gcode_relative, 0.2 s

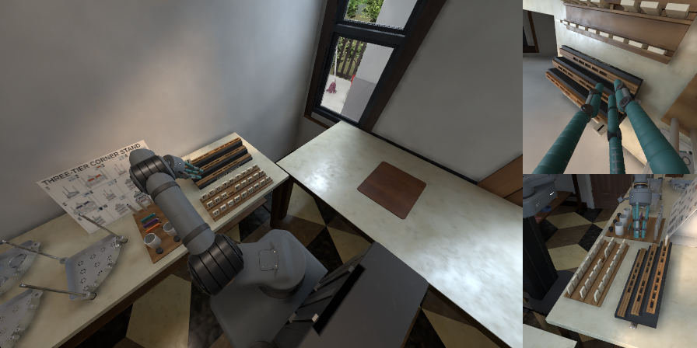R 675 -20 125, 11 -58 -81, -81 42 -41, 26. Base. Camera -2 118 829, 49 -42 -76, -65 -76 0

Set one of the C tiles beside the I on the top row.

G91 G1 X-39.2 Y0.9 Z-20.0 A-0.2 B3.7 C-0.3 S26.0
